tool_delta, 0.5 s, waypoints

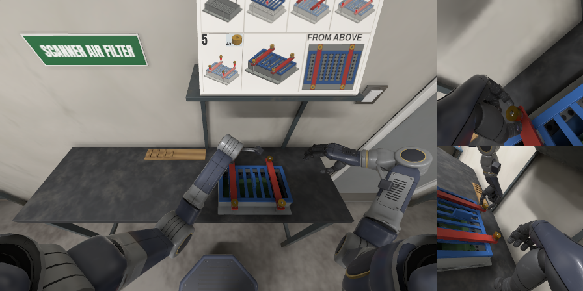R 376 503 341, -31 93 21, -76 -38 53, 65, tips 15 7 124, 21 86 126, 4 87 125, -12 87 122, -28 89 109. L 61 584 434, 0 100 0, -9 0 -100, 17, tips 15 -24 125, 16 -68 126, 7 -44 69, -10 -41 62, -22 -40 56. Base. Head 0 49. Camera 685, 0 75 66, 100 0 0

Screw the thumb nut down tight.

R500500500500500500499t500500500i500500500m500500500r500500500l500500500 L500500500500500500483t498486498i502514497m500500499r500500500l501500499
